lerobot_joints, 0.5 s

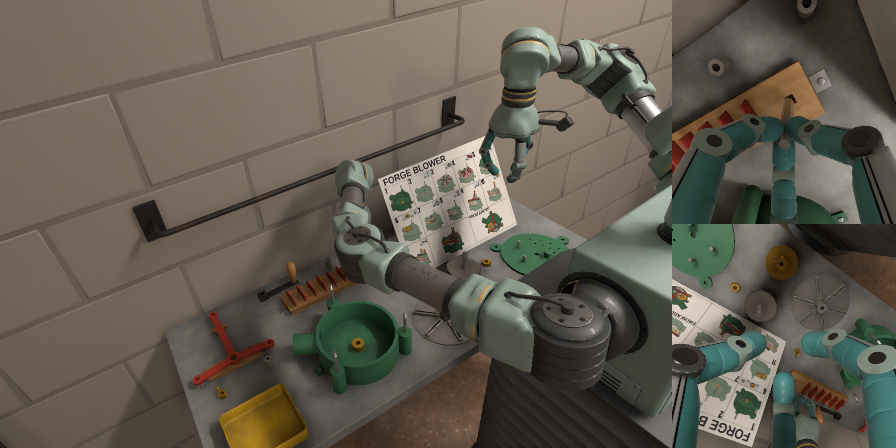R joints 116 23 -74 106 -109 134 131, 376 -67 390, 0 0 -100, 0 100 0, 31, tips 0 -24 147, 20 12 147, -20 12 147. L joints 83 17 -81 55 -136 103 -87, 673 150 109, 14 0 -99, -5 -100 -1, 4, tips 0 10 146, 8 -5 146, -10 -6 146. Torso joints 274. Base. Camera -131 637 876, 71 -39 -59, -54 -84 -10
{"right_j1.pos": 115.7, "right_j2.pos": 22.6, "right_j3.pos": -74.4, "right_j4.pos": 106.2, "right_j5.pos": -109.1, "right_j6.pos": 134.5, "right_j7.pos": 131.3, "right_grip.pos": 22, "right_thumb_x.pos": 0.0, "right_thumb_y.pos": -24.1, "right_thumb_z.pos": 146.6, "right_index_x.pos": 20.3, "right_index_y.pos": 11.7, "right_index_z.pos": 146.7, "right_middle_x.pos": -20.3, "right_middle_y.pos": 11.7, "right_middle_z.pos": 146.7, "left_j1.pos": 83.4, "left_j2.pos": 17.2, "left_j3.pos": -81.2, "left_j4.pos": 55.5, "left_j5.pos": -136.4, "left_j6.pos": 102.9, "left_j7.pos": -87.0, "left_grip.pos": 3, "left_thumb_x.pos": 0.0, "left_thumb_y.pos": 10.3, "left_thumb_z.pos": 145.6, "left_index_x.pos": 7.8, "left_index_y.pos": -4.7, "left_index_z.pos": 145.9, "left_middle_x.pos": -9.7, "left_middle_y.pos": -5.7, "left_middle_z.pos": 145.8, "t1.pos": 273.9, "forward.pos": 0.0, "left.pos": 0.0, "turn_left.pos": 0.0}

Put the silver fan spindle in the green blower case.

{"right_j1.pos": 115.7, "right_j2.pos": 22.6, "right_j3.pos": -74.4, "right_j4.pos": 106.3, "right_j5.pos": -109.1, "right_j6.pos": 134.5, "right_j7.pos": 131.4, "right_grip.pos": 23, "right_thumb_x.pos": 0.0, "right_thumb_y.pos": -24.0, "right_thumb_z.pos": 146.3, "right_index_x.pos": 20.9, "right_index_y.pos": 12.0, "right_index_z.pos": 146.8, "right_middle_x.pos": -20.9, "right_middle_y.pos": 12.0, "right_middle_z.pos": 146.8, "left_j1.pos": 85.6, "left_j2.pos": 27.6, "left_j3.pos": -81.7, "left_j4.pos": 74.5, "left_j5.pos": -136.1, "left_j6.pos": 108.3, "left_j7.pos": -81.2, "left_grip.pos": 0, "left_thumb_x.pos": 0.0, "left_thumb_y.pos": -1.9, "left_thumb_z.pos": 138.8, "left_index_x.pos": -7.6, "left_index_y.pos": 4.1, "left_index_z.pos": 135.6, "left_middle_x.pos": 6.5, "left_middle_y.pos": 3.1, "left_middle_z.pos": 135.5, "t1.pos": 273.9, "forward.pos": 0.0, "left.pos": 0.0, "turn_left.pos": 0.0}
